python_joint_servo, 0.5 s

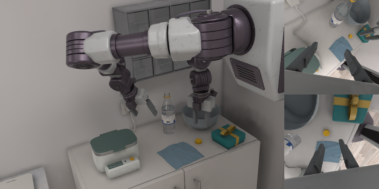R joints 76 3 -115 84 -63 -12 -126, 441 0 907, 0 0 -100, -88 -47 0, 43. L joints 85 53 -117 98 -33 6 86, 522 226 1000, 19 -46 -87, -75 -63 17, 84. Torso joints 914. Camera -528 642 1607, 85 -33 -42, -40 -91 -10
right.servo_j([1.326, 0.047, -2.011, 1.469, -1.097, -0.207, -2.198])
right.gripper.move(0.043)
left.servo_j([1.487, 0.928, -2.038, 1.702, -0.574, 0.102, 1.494])
left.gripper.move(0.084)
torso.move(0.914)

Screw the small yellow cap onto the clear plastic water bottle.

right.servo_j([1.323, 0.044, -2.013, 1.462, -1.094, -0.208, -2.202])
left.servo_j([1.147, 0.935, -1.991, 1.656, -0.011, 0.020, 1.309])
